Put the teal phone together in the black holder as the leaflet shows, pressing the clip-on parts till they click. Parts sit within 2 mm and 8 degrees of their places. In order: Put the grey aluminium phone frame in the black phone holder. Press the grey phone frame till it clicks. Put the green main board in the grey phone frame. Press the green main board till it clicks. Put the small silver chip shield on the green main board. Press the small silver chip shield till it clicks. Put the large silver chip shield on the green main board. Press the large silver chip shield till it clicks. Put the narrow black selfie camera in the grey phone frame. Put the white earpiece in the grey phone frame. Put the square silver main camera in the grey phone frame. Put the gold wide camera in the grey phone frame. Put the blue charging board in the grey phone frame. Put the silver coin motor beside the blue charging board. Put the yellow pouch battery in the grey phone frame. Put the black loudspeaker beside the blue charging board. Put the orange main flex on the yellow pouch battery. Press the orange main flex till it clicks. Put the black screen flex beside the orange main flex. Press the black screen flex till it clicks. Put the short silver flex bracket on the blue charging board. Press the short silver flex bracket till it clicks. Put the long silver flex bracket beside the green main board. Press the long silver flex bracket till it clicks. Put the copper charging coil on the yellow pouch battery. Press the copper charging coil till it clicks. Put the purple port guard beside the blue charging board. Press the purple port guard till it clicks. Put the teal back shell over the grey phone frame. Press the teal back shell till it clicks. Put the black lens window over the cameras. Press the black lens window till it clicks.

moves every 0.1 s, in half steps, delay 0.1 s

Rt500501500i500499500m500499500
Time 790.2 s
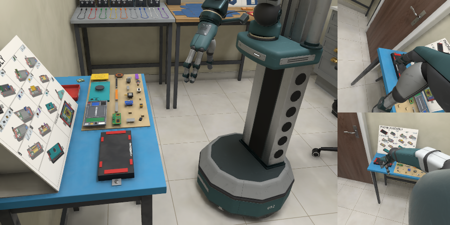C532 R526581449501600499444500417096t515488623i521606624m504606625e584495543

R514502496500498500500t500510501i500490501m500489500
R536504490500494500500t500515504i500490503m500493501
R565510485500488500500t500507501i500494501m500496500
R591516478500482500500t500506501i500496501m500499500
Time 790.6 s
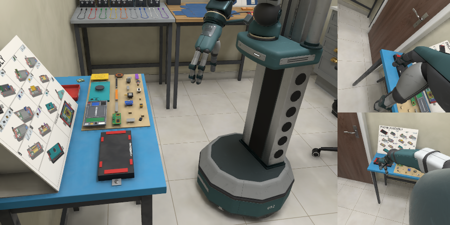C532 R531582448501600499446500416085t515498626i521598627m504599626e585494543

R609518473500478500500t501523500i499484501m500492500
R624520471500476500500t502542496i499475499m500485500
R630522471500476500500t503543491i499475496m500485499
R634524473500476500500t499478498i501519496m500504499
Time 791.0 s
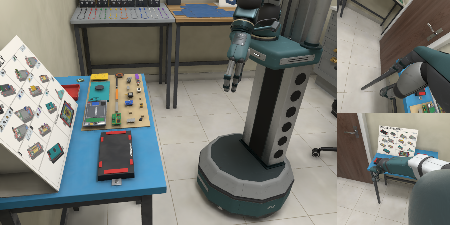C532 R554586443500600500460500408037t516529625i520573629m504588626e591493543

R635524475500474500500t498482501i501506498m500490500
R635524475500474500500t498472501i501515498m500501500
R637524478501474498500t500481499i500511499m500508500
R636524479501474498500
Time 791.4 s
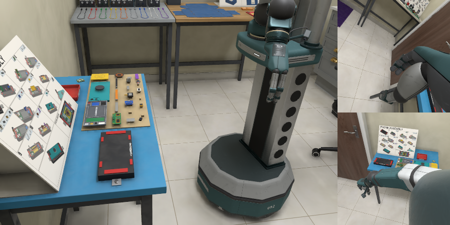C532 R581592437500600500479500402056t515512625i521583626m504584626e599493540

R638524482498474499500
R637524484498474499500
R636524486501476498500t500499500
R638526488501476498500
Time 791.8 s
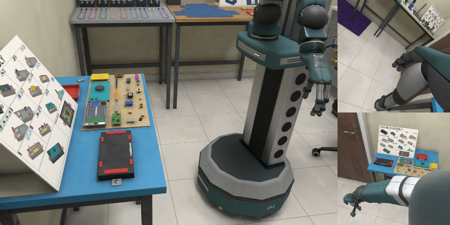C532 R608597433500600500498500400082t515498624i521595626m504595625e607494536

R639526491500474500500
R638528495500474500500
R637528498501476498500
R637528503499476497500
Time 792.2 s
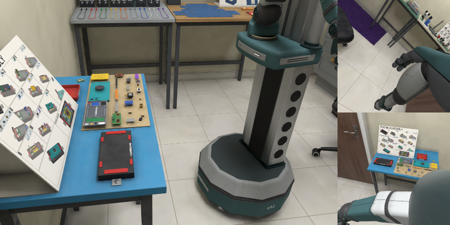C532 R636602431499600500516500401082t515498625i521595626m504595625e616498531

R637528505498476499500
R636530509500478500500
R634532514501478498500
R631532518499478497500
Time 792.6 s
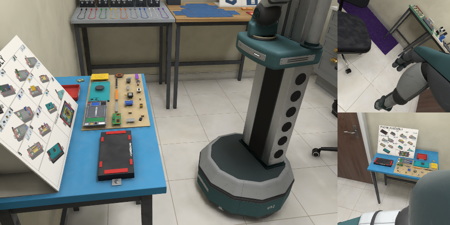C532 R664609432499600501533501405082t515498625i521595626m504595625e627504526

R616528519498480499500
R593524516500484500500
R559514512
R527506506499498497500
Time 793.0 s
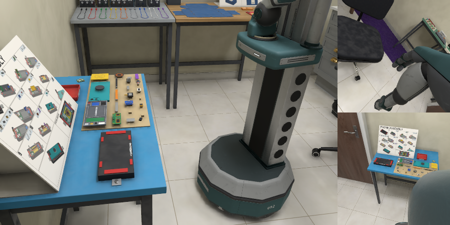C532 R686614435499600501545501411082t515498625i521595626m504595625e637510524

R507500504
hold
R500498500500500500500
R500500500 B501500498
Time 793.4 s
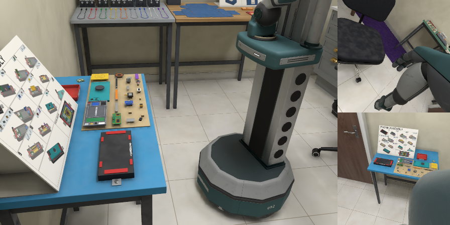C532 R687615435500600500545500411082t515498625i521595626m504595625e638511523

B503500493
B505500484
B508500476
R498498499 B511500468
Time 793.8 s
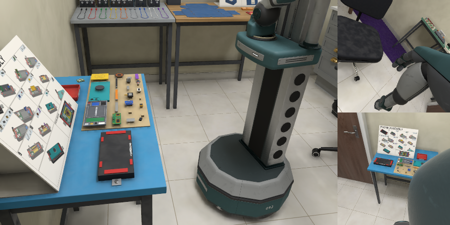C532 R681615433500600500542500409082t515498625i521595626m504595625e636511523

B514500462
B516499454
B519499448
R497500501 B521499442
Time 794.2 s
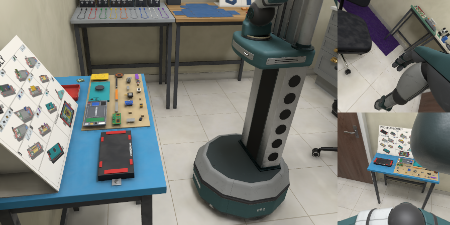C532 R656615425500600500531500405082t515498625i521595626m504595625e624511520

B523499437
B525498431
B526498427
R498498499 B528498424
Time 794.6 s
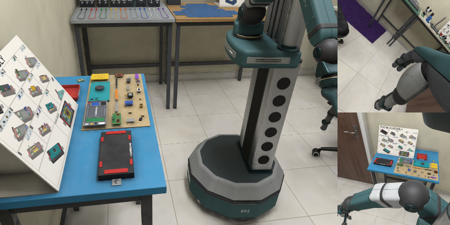C532 R615615419500600500512500401082t515498625i521595626m504595625e602511518

B529498421
R497500501 B530498418
B530498416
B531497415
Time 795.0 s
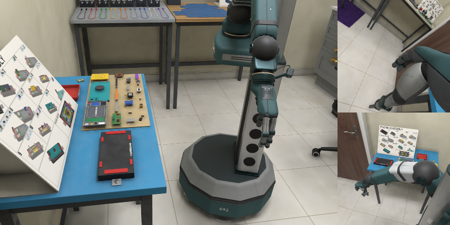C532 R564615423500600500489500401082t515498625i521595626m504595625e575511522

B531497414
B530497416
B530497418
B530497420
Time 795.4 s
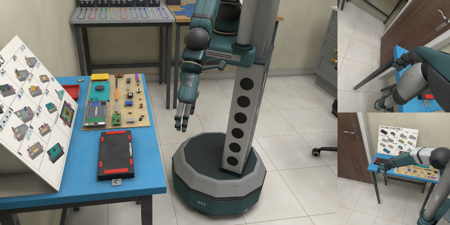C532 R511615440500600500464500407082t515498625i521595626m504595625e547511533

B529498423
B527498426
B526498428
B524498432
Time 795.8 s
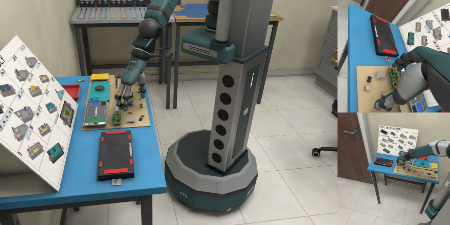C532 R469615466500600500443500418082t515498625i521595626m504595625e525511549

R500498500 B522498438
B520498445
R503500499 B518498451
B516499457
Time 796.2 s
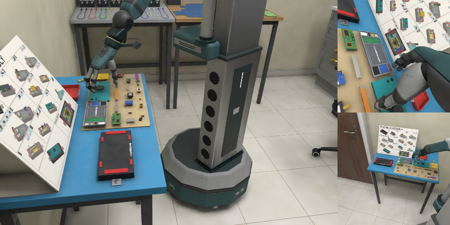C532 R441615493500600500430500429082t515498625i521595626m504595625e511511566

B513499464
B510499471
B507499478
R503498499 B505499485
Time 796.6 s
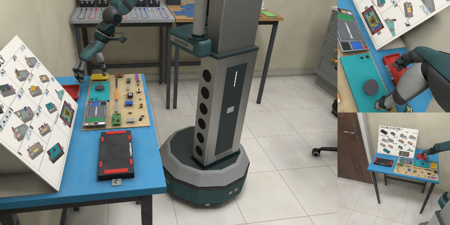C532 R428615510500600500423500436082t515498625i521595626m504595625e504511577

hold
B497499496
B490499494
R501500498 B481499487
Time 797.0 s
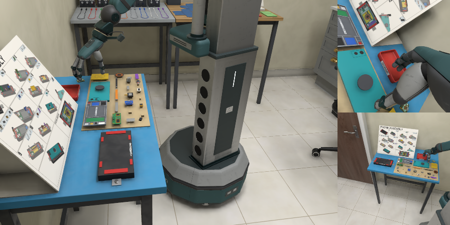C532 R427615512500600500422500437082t515498625i521595626m504595625e503511579

B473500481
B466500474
R499500502 B460501471
B453501467
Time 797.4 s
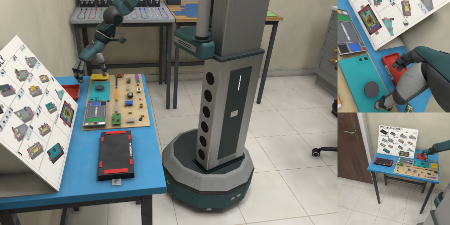C532 R429615507500600500420500441082t515498625i521595626m504595625e507511572

B446502464
B441502461
B437503460
B434503458
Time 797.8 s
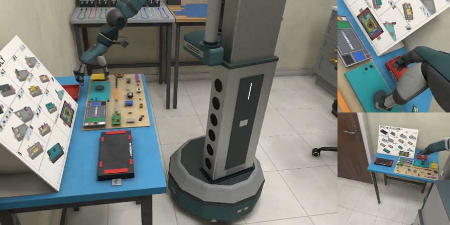C532 R432615500500600500414500449082t515498625i521595626m504595625e516511558

B430504457
R500500500 B428504457
B427504458
B427504460
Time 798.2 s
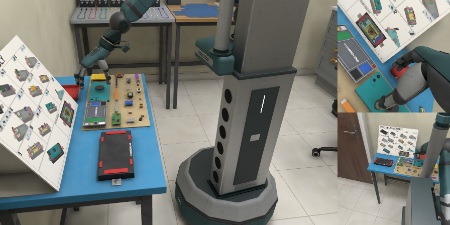C532 R435615491500600500409500460082t515498625i521595626m504595625e525511538

B427504460
B429504462
B431503464
B435503467
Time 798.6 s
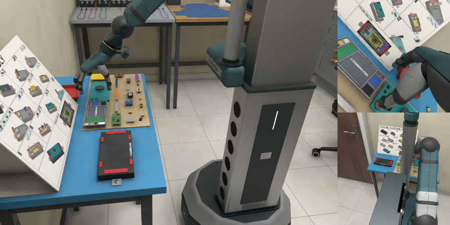C532 R437615481500600500404500471082t515498625i521595626m504595625e532511517

B439503468
B444503471
B450502475
R500500500 B456502479
